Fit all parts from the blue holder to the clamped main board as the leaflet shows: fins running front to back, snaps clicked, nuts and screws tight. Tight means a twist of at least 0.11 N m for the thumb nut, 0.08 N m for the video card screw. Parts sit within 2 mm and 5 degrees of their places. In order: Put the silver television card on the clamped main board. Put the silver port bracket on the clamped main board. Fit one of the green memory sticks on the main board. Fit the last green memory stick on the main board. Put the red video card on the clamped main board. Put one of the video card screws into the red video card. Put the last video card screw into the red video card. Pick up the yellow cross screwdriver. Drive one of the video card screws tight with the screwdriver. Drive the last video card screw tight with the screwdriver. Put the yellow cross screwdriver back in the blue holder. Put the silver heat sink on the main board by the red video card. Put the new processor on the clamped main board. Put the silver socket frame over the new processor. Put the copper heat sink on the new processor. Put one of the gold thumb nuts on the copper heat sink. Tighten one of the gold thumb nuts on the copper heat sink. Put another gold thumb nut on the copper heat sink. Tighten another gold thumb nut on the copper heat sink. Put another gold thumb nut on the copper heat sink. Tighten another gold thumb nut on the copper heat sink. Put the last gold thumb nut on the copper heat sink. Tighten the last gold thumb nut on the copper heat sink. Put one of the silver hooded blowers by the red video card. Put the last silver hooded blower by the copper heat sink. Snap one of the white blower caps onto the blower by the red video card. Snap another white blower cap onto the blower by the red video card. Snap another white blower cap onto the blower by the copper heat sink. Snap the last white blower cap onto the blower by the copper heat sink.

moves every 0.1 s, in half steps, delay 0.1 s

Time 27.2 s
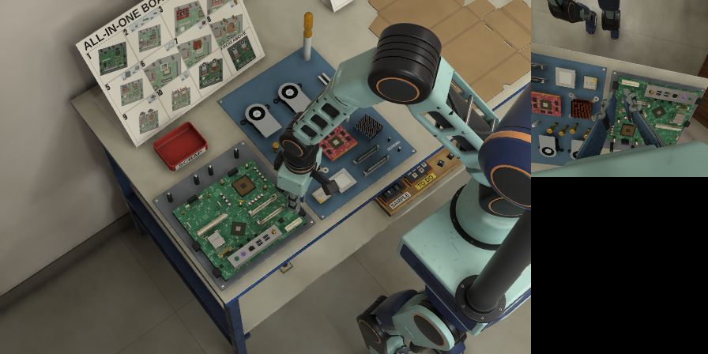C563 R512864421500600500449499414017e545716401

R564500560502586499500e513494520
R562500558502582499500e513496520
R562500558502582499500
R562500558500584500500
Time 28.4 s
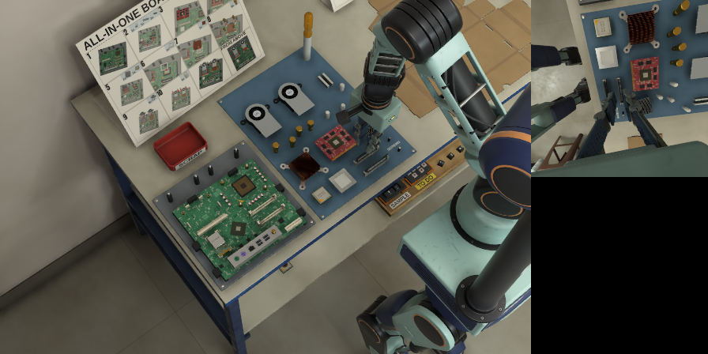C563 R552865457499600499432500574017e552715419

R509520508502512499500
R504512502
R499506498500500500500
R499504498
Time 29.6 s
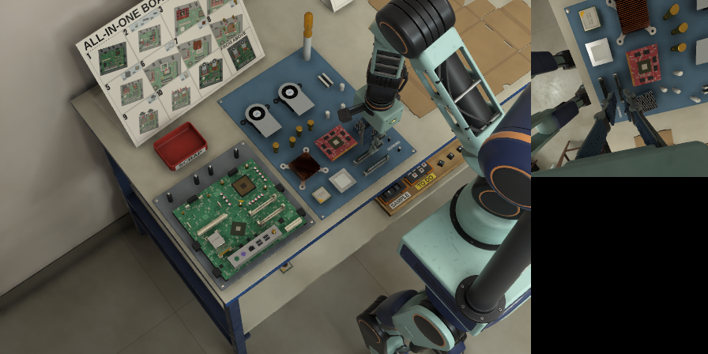C563 R554869458500600500439500579017e551718424

R495522496498500501500
R496532495
R498534497e489524529
R499526498e490520520
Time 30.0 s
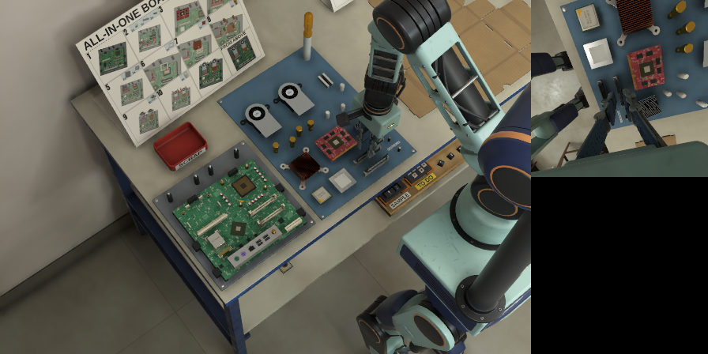C563 R553874458499600499439501579017e551721428

R499514498500500500500e498510514
Re502504506
hold
R500500500
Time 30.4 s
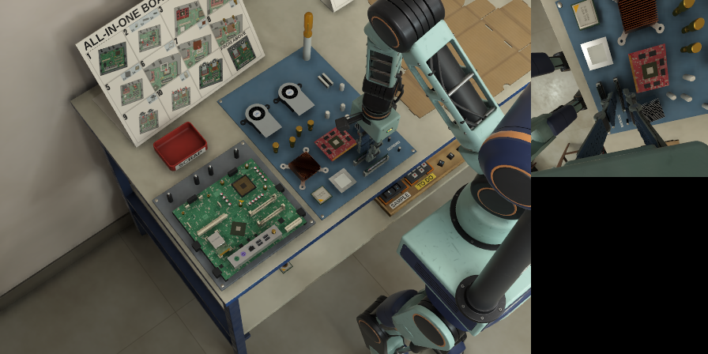C563 R553877457499600499439501579017e549724431

R500500500500500500483
hold
hold
hold
hold
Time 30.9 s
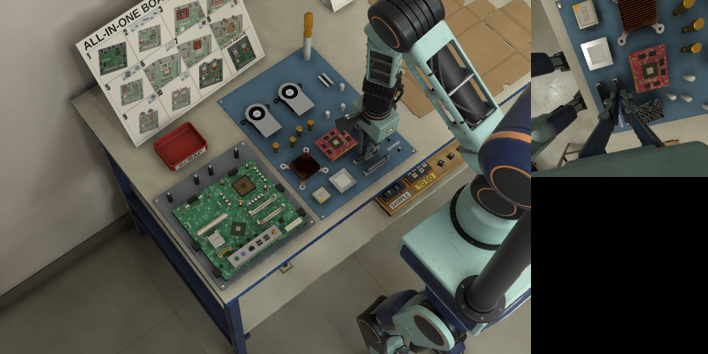C563 R553877457499600499439501579003e549724431

hold
hold
hold
R500482500
R498462501
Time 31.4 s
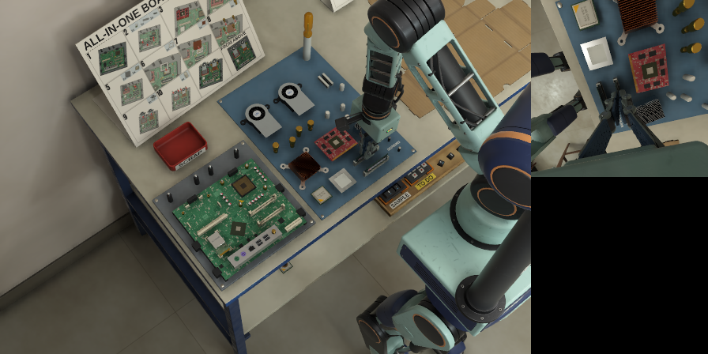C563 R553877457499600499439501579002e549724431

R493442498
R484432492
R457446477
R431466463
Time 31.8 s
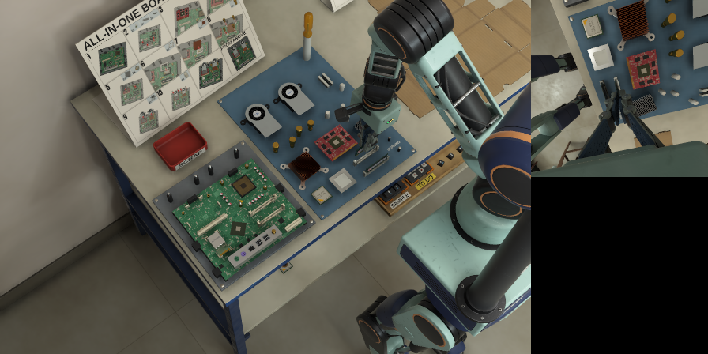C563 R551865457499600499439500579002e550717419

R412486454
R405496449
R407500448
R407500448
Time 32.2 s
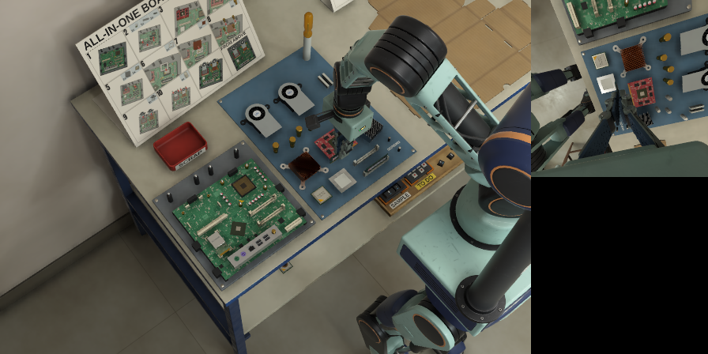C563 R534861447501600499439501579002e544717403

R404500448
R408500450
R408500450501500502500
R408502450
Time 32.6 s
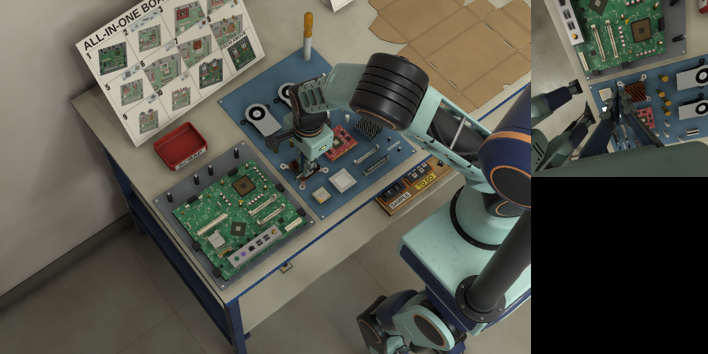C563 R514861436501600499439501579002e538721391

R412504452
R425510459
R448520472
R471530485
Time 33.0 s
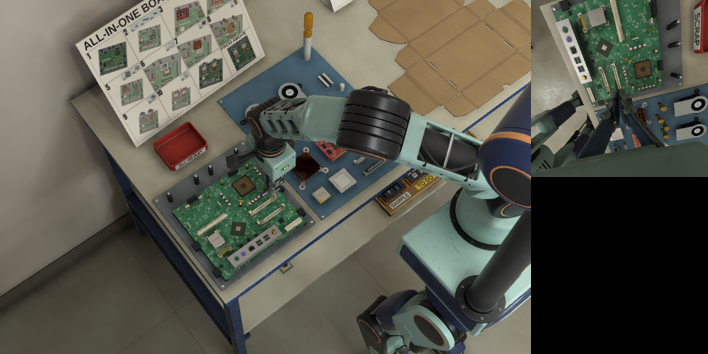C563 R495862426502600500439501580002e533727382

R489526496
R499516498
R502508499
R500504500
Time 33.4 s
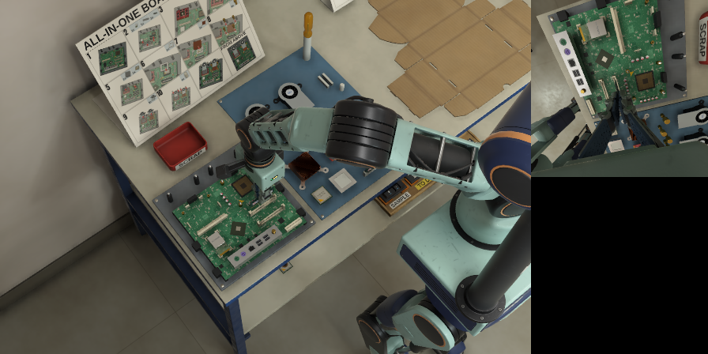C563 R491867424501600500439501579002e529731381

hold
hold
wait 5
R500502497
R501506494499500498500
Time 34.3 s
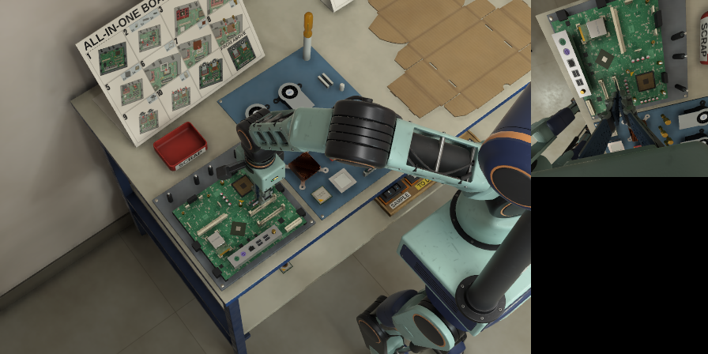C563 R491868424501600500439500579002e529732382

R502508496
R500510500
R500506500e496506498
R500502500e498504497
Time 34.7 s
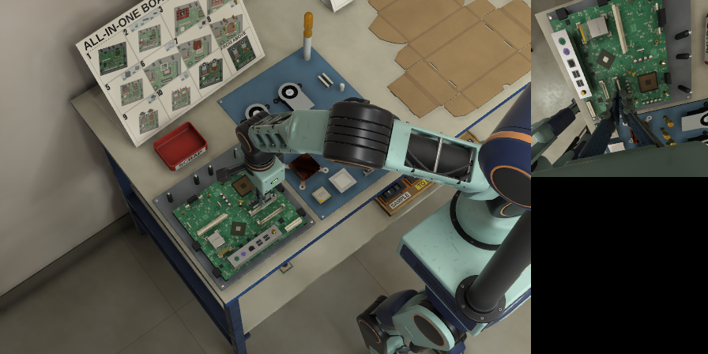C563 R491870424502600499439501579002e528733382

Re499500498
hold
hold
R500502500498500501500
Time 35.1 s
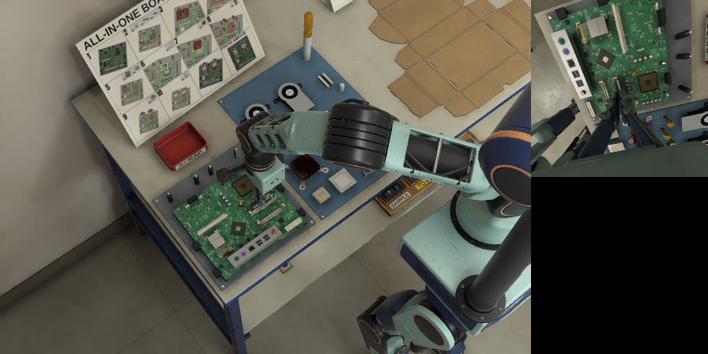C563 R491870424502600499439501580002e528733381

R500504500
R500504500
R500506500
R500506500
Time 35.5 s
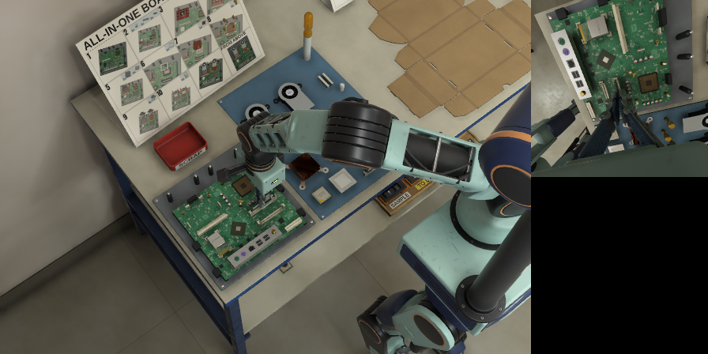C563 R491870423501600499439502579002e528733382

R502508499
R502510499
R502512499
R502514499
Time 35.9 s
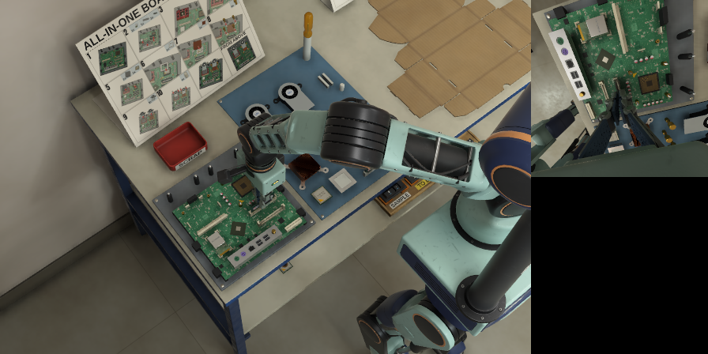C563 R491872423501600499439501580002e527734382

R500514500
R500516500
R500520500
R500520500
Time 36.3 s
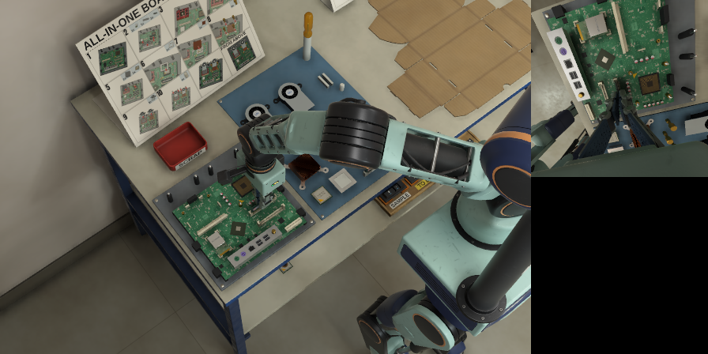C563 R491873423501600499439501580002e527735383

R502516499
hold
hold
R502506499
R502500499500498500510
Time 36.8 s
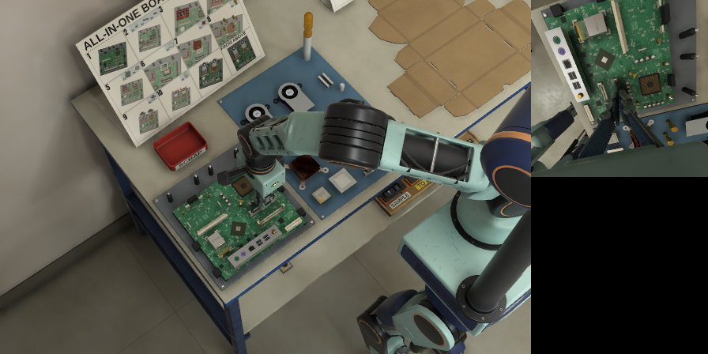C563 R491873423501600499439501580002e526735383

R502498499500498500507
hold
hold
R498496501
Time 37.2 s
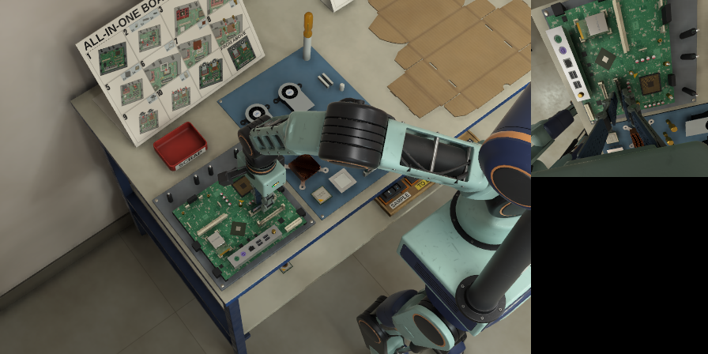C563 R492873423501600499439501579013e527735383

R500484500
R504470502
R522464509
R543466517500500500504
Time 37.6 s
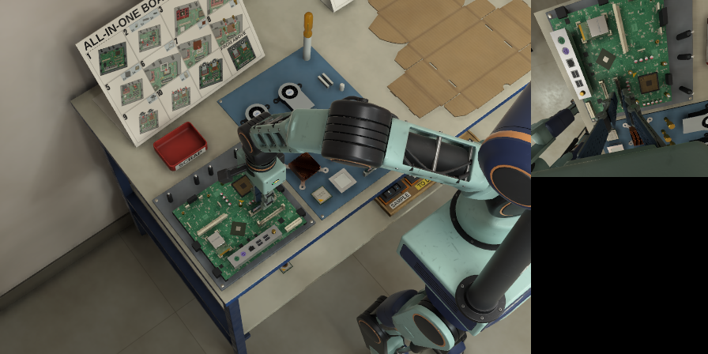C563 R492870424500600499439501579013e529732382

R568478529
R585492535e527468532
R595498538e526472538
R594500536
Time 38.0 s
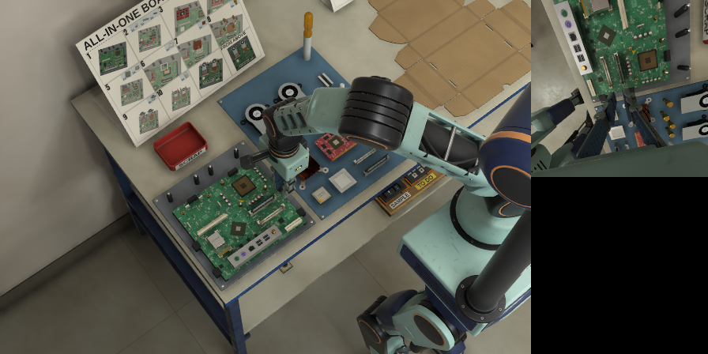C563 R506865429500600499439501579017e535724387

R595500538
R593500539
R594500536
R595502538
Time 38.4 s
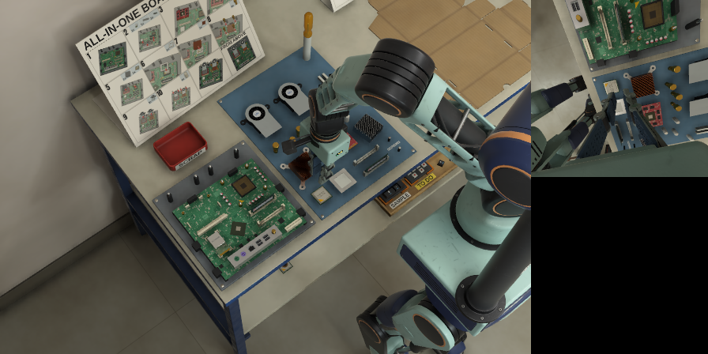C563 R526864437499600499438501579017e542718399

R596502540
R595500538
R586502532
R575506528
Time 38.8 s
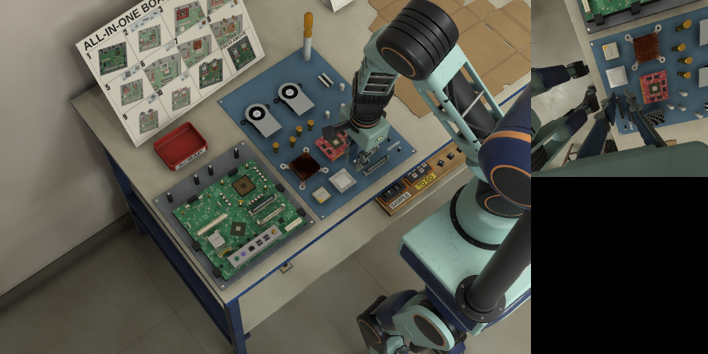C563 R547865445499600499438500579017e551714412

R550516519
R527524509e498514534
R511520504e490516520
R503514500e495510514
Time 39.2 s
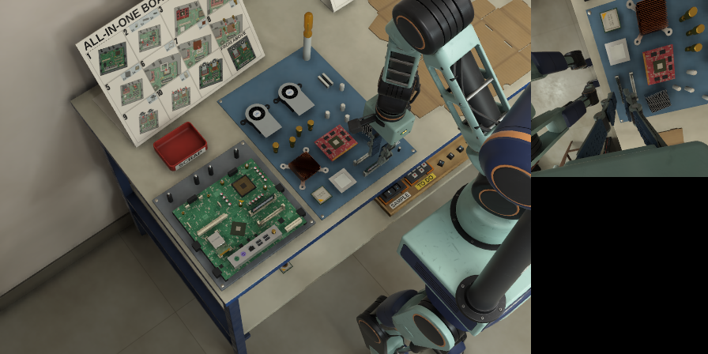C563 R558868450499600499438500579017e556715423

Re499504508
R500504500
hold
hold
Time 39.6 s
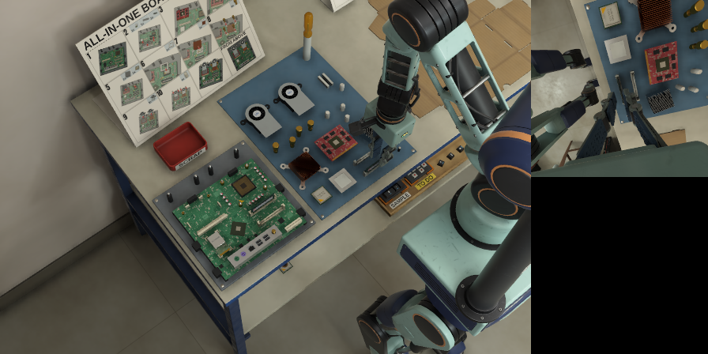C563 R559870450499600499438501579017e555716425

hold
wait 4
R498518501499502498500
R497536502
R498536501500502500500
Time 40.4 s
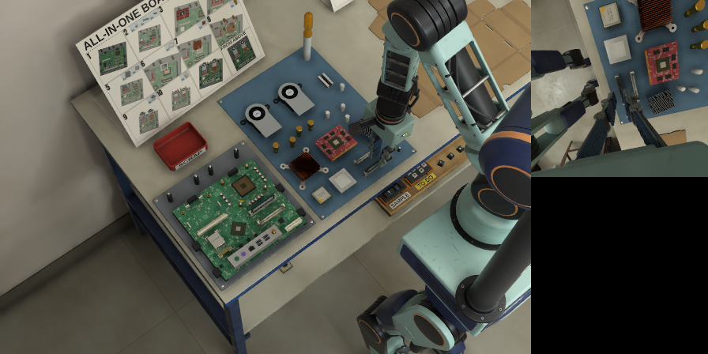C563 R558871450500600498439501579017e555717427

R500524500
R500510500
hold
hold
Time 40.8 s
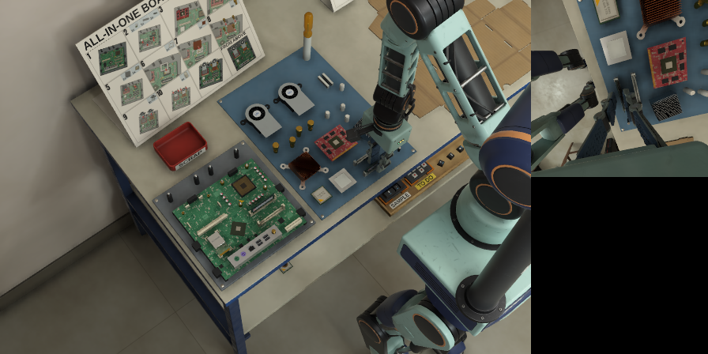C563 R558877450500600499440501580017e556721435

R500500500500500500483
hold
hold
hold
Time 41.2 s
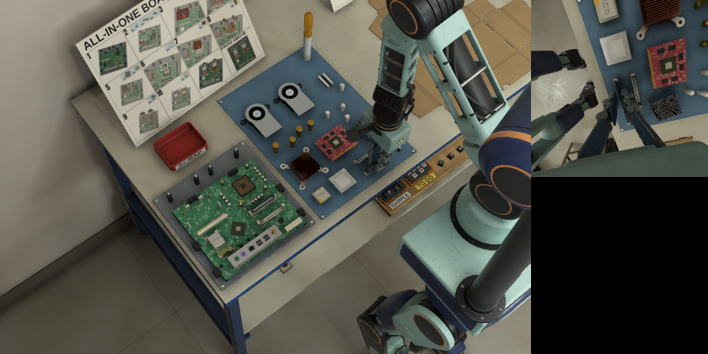C563 R558877450500600499440501580006e556721435

hold
hold
hold
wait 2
R500482500
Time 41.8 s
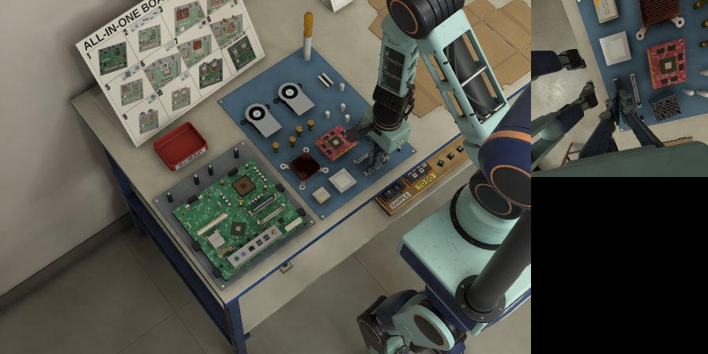C563 R558877450499600499439501580002e556721435

R500462500
R493442498
R481434492
R456448476
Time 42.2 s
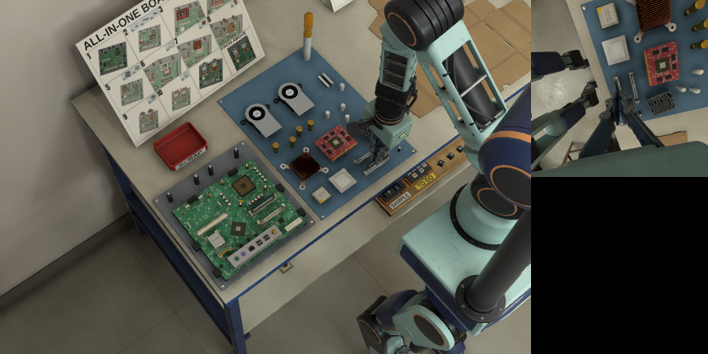C563 R557869450499600499440501580002e554716424

R431468463
R415486455
R407496451
R404500448
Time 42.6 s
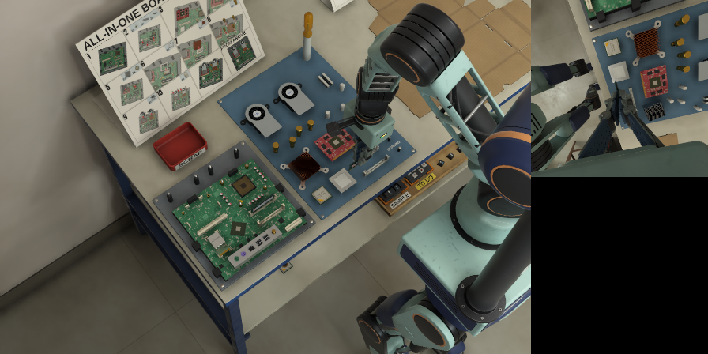C563 R545861443501600499440501580002e550713405

R405500449
R405500449500500503500
R405500449
R408500450
